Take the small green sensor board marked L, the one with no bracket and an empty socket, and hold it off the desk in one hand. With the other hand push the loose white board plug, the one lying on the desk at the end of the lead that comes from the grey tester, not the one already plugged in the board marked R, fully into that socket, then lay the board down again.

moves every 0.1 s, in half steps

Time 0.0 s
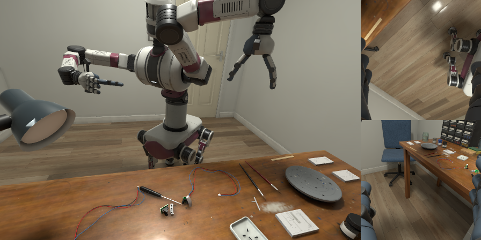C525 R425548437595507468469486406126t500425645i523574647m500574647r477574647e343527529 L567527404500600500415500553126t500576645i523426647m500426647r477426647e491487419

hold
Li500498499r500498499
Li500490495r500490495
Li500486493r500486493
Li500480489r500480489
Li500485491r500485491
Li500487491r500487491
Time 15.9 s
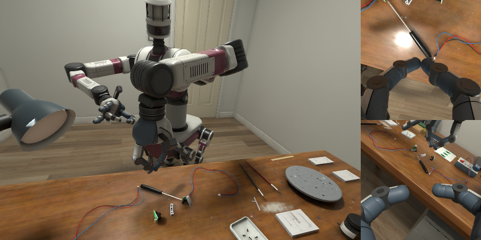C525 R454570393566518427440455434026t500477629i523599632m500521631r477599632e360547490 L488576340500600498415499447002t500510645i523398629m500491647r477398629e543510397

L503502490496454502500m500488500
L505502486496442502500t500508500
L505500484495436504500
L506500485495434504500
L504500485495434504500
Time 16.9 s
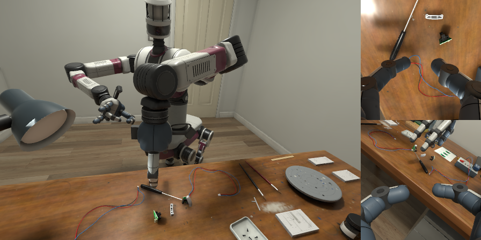C525 R454570393566518427440455434026t500477629i523599632m500521631r477599632e360547490 L490577332501599489511489401026t500522645i523398629m500479647r477398629e542507398

L505502484494434505500
L504504485494434505500
L504506488492434507500
L504506488490436510500
L505508486489436512500
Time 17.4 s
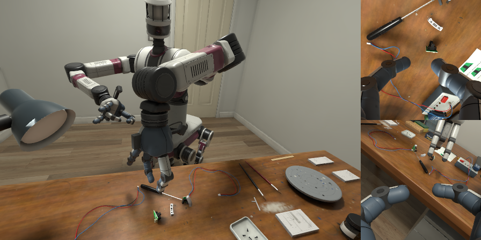C525 R454570393566518427440455434026t500477629i523599632m500521631r477599632e360547490 L492578328503599484566486427026t500522645i523398629m500479647r477398629e540506398

L504508488489436514500
L504510488490436513500
L505510486489436512500
L504510488489436512500
L502508487488436513500
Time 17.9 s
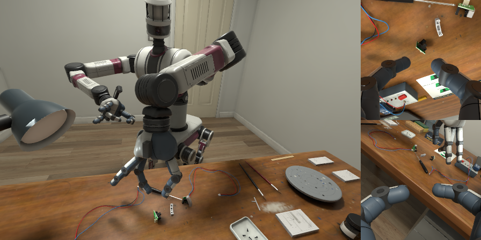C525 R454570393566518427440455434026t500477629i523599632m500521631r477599632e360547490 L493581325504597475597491478026t500522645i523398629m500479647r477398629e539505399

L502510487489436512500
L504514488490436510500
L503520490491440508500
L502526491494446505500
L502526494498458503500
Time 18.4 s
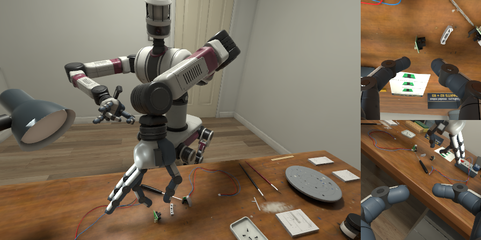C525 R454570393566518427440455434026t500477629i523599632m500521631r477599632e360547490 L494585321511595471594500533026t500522645i523398629m500479647r477398629e534505398

L501522496499470502500
L501514498500482500500
hold
hold
hold
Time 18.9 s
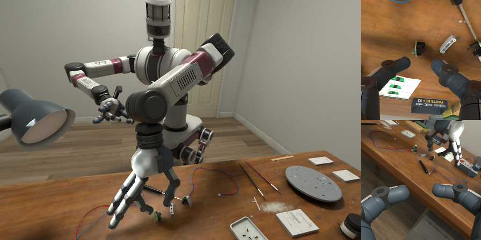C525 R454570393566518427440455434026t500477629i523599632m500521631r477599632e360547490 L494588321515595473588500547026t500522645i523398629m500479647r477398629e530507397

L498506499
L498512499
L500518497500498500500
L501520498
L501522498
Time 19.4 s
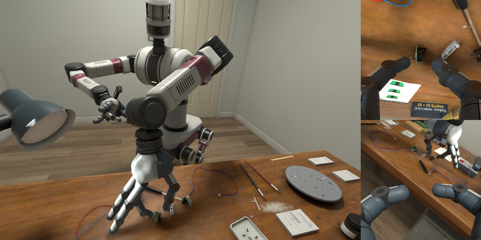C525 R454570393566518427440455434026t500477629i523599632m500521631r477599632e360547490 L494592321515595473588500548026t500522645i523398629m500479647r477398629e529509397

L501520498500498500500
L500514497
L498510499
hold
hold
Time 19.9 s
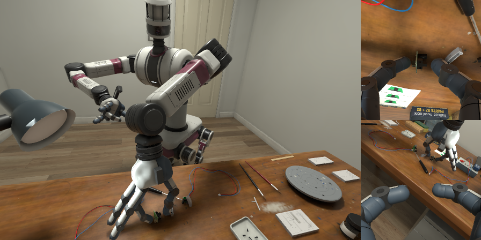C525 R454570393566518427440455434026t500477629i523599632m500521631r477599632e360547490 L494595320515595473587500549026t500522645i523398629m500479647r477398629e528511396

Lt500495500m500504500
Lt500494500m500505500
Lm500505500
Lt500494500m500505500
Lt500494500m500505500
Lt500494500m500505500
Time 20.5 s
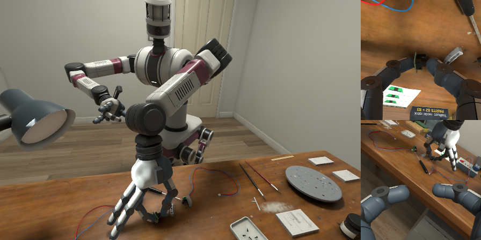C525 R454570393566518427440455434026t500477629i523599632m500521631r477599632e360547490 L494595320515595473587500549013t500516645i523398629m500485647r477398629e528511396

Lt500498499m500503499
Lt500495497i500503502m500510496r500503502
Lt500491496i500506505m500516493r500506505
Lt500490495i500506505m500517492r500506505
Lt500489496i500506505m500517493r500506505
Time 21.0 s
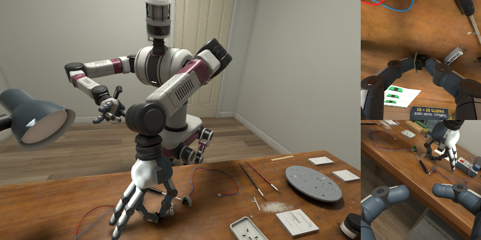C525 R454570393566518427440455434026t500477629i523599632m500521631r477599632e360547490 L494595320515595473587500549010t500514645i523402633m500487646r477402633e528511396

Li500506505r500506505
Li500507505r500507505
Li500507504r500507504
Li500507504r500507504
Li500507504r500507504
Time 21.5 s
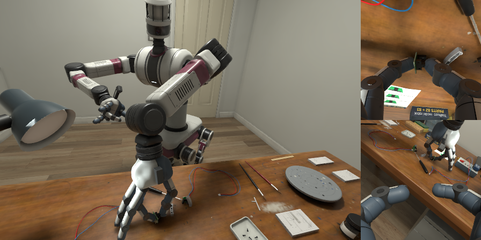C525 R454570393566518427440455434026t500477629i523599632m500521631r477599632e360547490 L494595320515595473587500549009t500514645i523411639m500486647r477411639e528511396

L500496500i500507504r500507504
L500492500i500507504r500507504
L500486500e498490503
L500482500i500504502r500504502e499488504
L500478500e501486506
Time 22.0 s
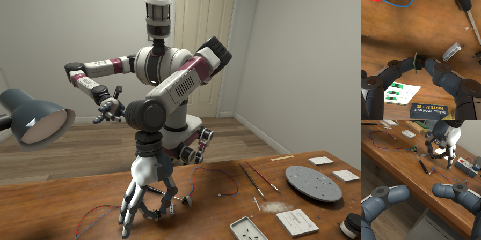C525 R454570393566518427440455434026t500477629i523599632m500521631r477599632e360547490 L494592320515595473587500549009t500514645i523420644m500486647r477420644e528509397

L500476500500502500500
L499468502501510498500
L496462505502524497500
L493466510505544494500
L492478514510560490500
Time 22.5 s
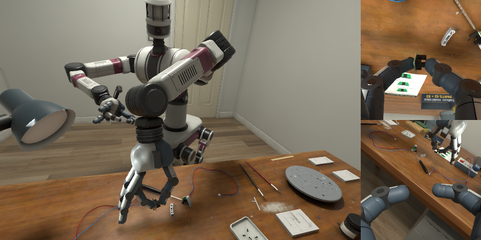C525 R454570393566518427440455434026t500477629i523599632m500521631r477599632e360547490 L493584321512595472595497532009t500514645i523421645m500486647r477421645e531505398

L492486514511568488500
L490488513510572490500
L489488514510572490500
L489488514510570490500
L490490513510570490500
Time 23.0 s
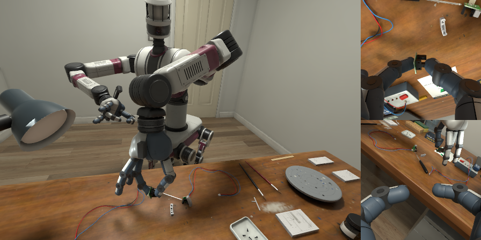C525 R454570393566518427440455434026t500477629i523599632m500521631r477599632e360547490 L490581325505597476594487468009t500514645i523421645m500486647r477421645e537505398

L492490514510572487500
L492490514510572487500
L489490514510570490500
L488492513507570490500
L488494516506572489500
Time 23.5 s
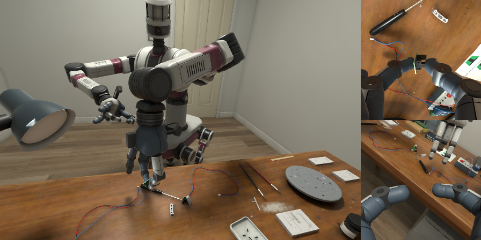C525 R454570393566518427440455434026t500477629i523599632m500521631r477599632e360547490 L487578329501598482553484417009t500514645i523421645m500486647r477421645e539506398

L488496516506572489500
L488496516506572489500
L488498516503572490500
R501500498 L487498518503572490500
R502504491499504502500 L490498517503570490500
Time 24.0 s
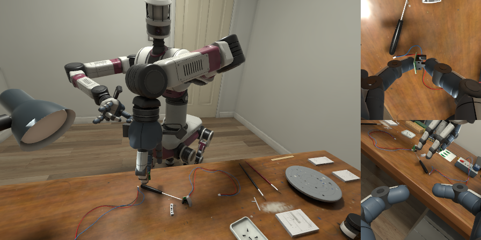C525 R454570393566518427440455434026t500477629i523599632m500521631r477599632e360547490 L484577334500599485489485402009t500514645i523421645m500486647r477421645e540507398

R503510482498506503500 L487498518504570491500
R505514474495510506500 L487498518504572491500
R508516466495512506500 L487496518502572491500
R508518463492514507500 L488498516502572491500
R508516463492514507500 L488498516503572490500
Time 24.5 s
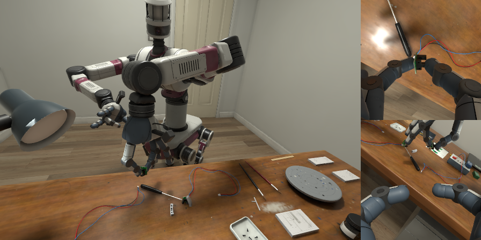C525 R455573385558518421436449442026t500477629i523599632m500521631r477599632e364552486 L481576338499599488430491429009t500514645i523421645m500486647r477421645e540508398

R507518465495512506500 L487500518500572490500
R509516464495510506500 L487500518496572492500
R512514464495510506500 L488502516493570492500
R512514464496508505500 L490506517490570493500
R513512462498506503500 L490508517489570494500
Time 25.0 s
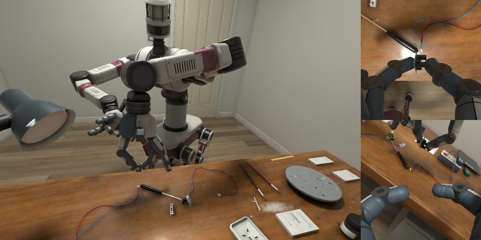C525 R457578375550517415434443450026t500477629i523599632m500521631r477599632e372557480 L478577343499599484401497487009t500514645i523421645m500486647r477421645e543508398

R518510463 L490506517486572495500
R519508465 L490506517486572495500
R521508466500502500500 L490508517489570494500
R519506465 L490508517489570494500
R519506465 L490508517488570496500
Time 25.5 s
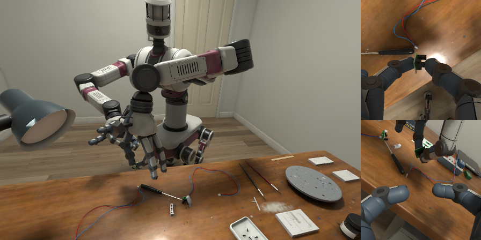C525 R462580366548517414434443451026t500477629i523599632m500521631r477599632e381558473 L475579347492597476411503545009t500514645i523421645m500486647r477421645e549509399

R519506469 L491506516488564496500
R517506475 L492504514491554496500
R510504480 L493504510492542497500
R508502486 L495504506494528498500
R506502492 L498502503498514499500
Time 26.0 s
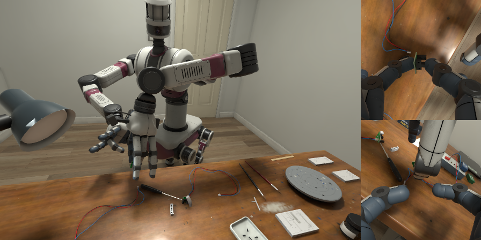C525 R466581359548517414434443451026t500477629i523599632m500521631r477599632e387559469 L472580350482595473445513582009t500514645i523421645m500486647r477421645e554511399

L500500500
hold
L500500500500500500500
R500500500
R505502494
R509504484
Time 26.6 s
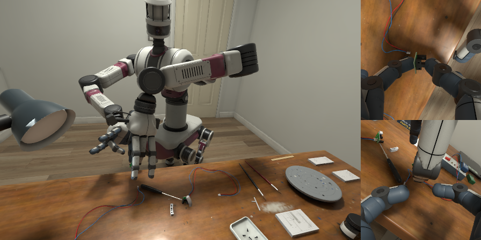C525 R467582357548517414434443452026t500477629i523599632m500521631r477599632e389559469 L472580350482595474447513584009t500514645i523421645m500486647r477421645e554511399

R515506474
R517508470
R517508470
R514506475498500499500
R510504480
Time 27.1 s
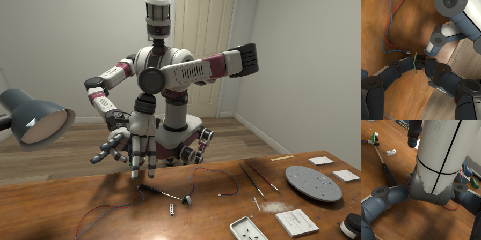C525 R471583350549516414434443452026t500477629i523599632m500521631r477599632e397560465 L472580350482595474447513584009t500514645i523421645m500486647r477421645e554511399

R508502486
hold
R501500498
hold
Rt500505500i500503497m500495500r500503497
hold
Rt500505500m500495500
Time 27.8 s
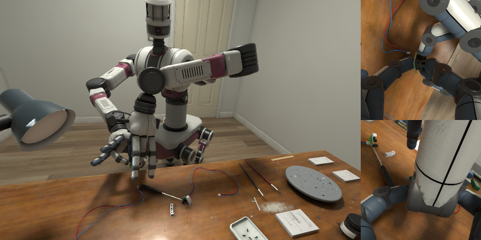C525 R471583349548516414434443452020t500480629i523599632m500518631r477599632e400561464 L472580350482595474447513584009t500514645i523421645m500486647r477421645e554511399

Rt500504500m500496500
hold
Rt500500499i500503497m500497498r500503497
Rt500501500i500504496m500499500r500504496
Rt500502499i500503497m500495498r500503497
R501500498t500501500i500504496m500501501r500504496
R502500497t500501500i500502498r500502498
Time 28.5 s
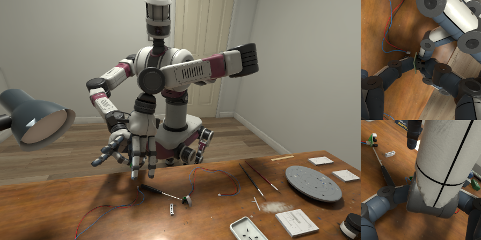C525 R472584349548516414434443452011t500483629i523598633m500512630r477598633e400561464 L472580350482595474447513584009t500513645i523421645m500486647r477421645e554511399

R504500495t500505500i500505496m500496501r500505496
Rm500496500
Rt500505500m500495500
Rt500499500m500495500
Rt500499500m500499500
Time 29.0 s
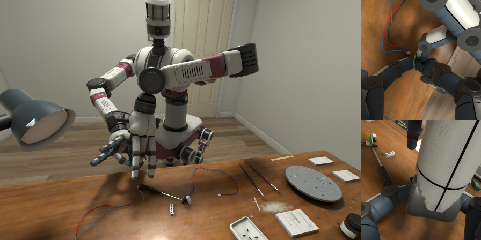C525 R472584348548516414433443452005t500486629i523601630m500509631r477601630e401561464 L472580350482595474447513584009t500513645i523421645m500486647r477421645e554511399

Rt500502498i500500499m500495497r500500499
Rt500507496i500497503m500491493r500497503
Rt500509495i500494505m500487491r500494505
Ri500493505r500493505 Lt500491496i500501500m500518492r500501500
Rt500505498i500493505m500492496r500493505
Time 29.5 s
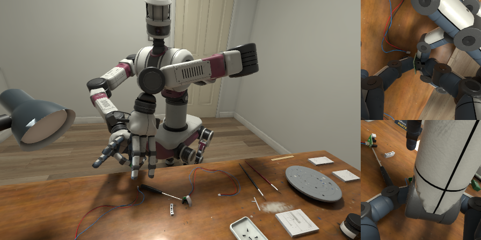C525 R472584348548516414433443452001t500488628i523594636m500507629r477594636e401561464 L472580351482595474447513584009t500513645i523422645m500486647r477422645e554511399

Rt500503499i500493505m500495498r500493505
Ri500493504r500493504
Ri500493504r500493504
Rt500505497m500492495 Lt500495498m500509496
Rt500506497i500494503m500490494r500494503 Lt500500501m500501500
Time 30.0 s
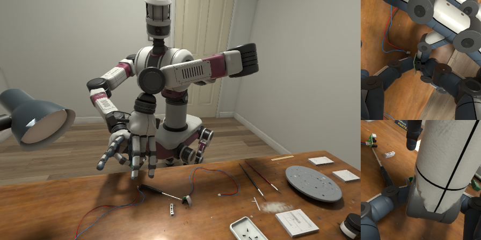C525 R472584348548516414433443452002t500488628i523586641m500507630r477586641e401561464 L472580350482595474447512584010t500513645i523422645m500486647r477422645e554511399

Rt500507497i500494503m500489494r500494503 Lt500502500m500499500
Lt500503500m500497500
Ri500496502r500496502 Lt500504500m500497500
Ri500497501m500489493r500497501 Lt500508500i500493497m500494500r500493497
Lt500508500i500484491r500484491
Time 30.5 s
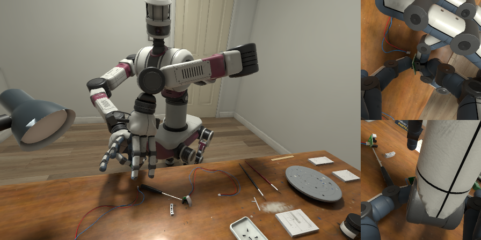C525 R472584348548516414434443452001t500489628i523578645m500507630r477578645e401561464 L472580350482595474447513584021t500519645i523419644m500481647r477419644e554511399

Lt500508500i500483491m500497500r500483491
Lt500503500i500485490r500485490
Li500489492r500489492
L502496501t500499500i500492494r500492494
L503490502
